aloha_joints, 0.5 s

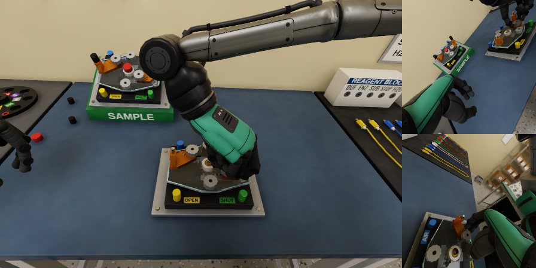R joints 129 31 -114 110 123 -111 -160, 380 -150 81, -2 -3 -100, -62 -79 3, 28, tips 15 25 124, 24 69 125, 6 68 125, -10 40 64, -21 39 58. L joints 40 67 -11 133 82 -82 10, 428 205 109, 0 0 -100, -77 64 0, 21, tips 15 -28 125, 24 -65 126, 6 -64 126, -10 -40 66, -22 -39 60. Torso joints 181. Base. Head -16 32. Camera 176 -24 379, 69 -23 -69, -26 -96 6
[0.705, 1.173, -0.184, 2.325, 1.425, -1.425, 0.170, 0.22, 0.015, -0.028, 0.125, 0.024, -0.065, 0.126, 0.006, -0.064, 0.126, -0.010, -0.040, 0.066, -0.022, -0.039, 0.060, 2.252, 0.536, -1.987, 1.918, 2.140, -1.936, -2.784, 0.30, 0.015, 0.025, 0.124, 0.024, 0.069, 0.125, 0.006, 0.068, 0.125, -0.010, 0.040, 0.064, -0.021, 0.039, 0.058, 0.181, 0.000, 0.000, 0.000, -0.273, 0.558]

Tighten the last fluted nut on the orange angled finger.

[0.707, 1.172, -0.185, 2.326, 1.425, -1.426, 0.171, 0.22, 0.015, -0.028, 0.125, 0.024, -0.065, 0.126, 0.006, -0.065, 0.126, -0.010, -0.040, 0.066, -0.021, -0.039, 0.060, 2.246, 0.575, -2.015, 1.846, 2.280, -1.882, -2.552, 0.11, 0.016, 0.040, 0.121, 0.023, 0.060, 0.123, 0.006, 0.059, 0.122, -0.010, 0.040, 0.064, -0.021, 0.039, 0.059, 0.181, 0.000, 0.000, 0.000, -0.275, 0.556]
